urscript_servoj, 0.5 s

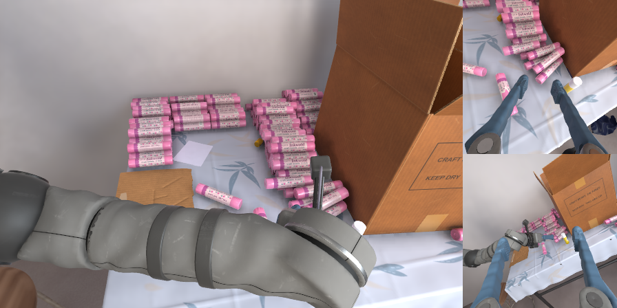R joints -14 53 5 111 -59 48 -73, 487 -274 293, 57 82 -7, 75 -55 -36, 124. L joints 34 -2 -55 76 11 -106 -68, 637 28 96, 68 34 -65, 45 -89 1, 47. Camera 311 -99 491, 53 57 -62, 75 -66 3
servoj([-0.2493, 0.9271, 0.0809, 1.9402, -1.0256, 0.8463, -1.2812]) # right
rq_move(0) # right
servoj([0.5903, -0.0301, -0.9529, 1.3255, 0.1961, -1.8435, -1.1885]) # left
rq_move(158) # left

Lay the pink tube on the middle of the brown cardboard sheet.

servoj([0.5459, -0.1613, -0.8161, 1.1666, 0.1331, -2.0771, -0.8796]) # left
rq_move(152) # left
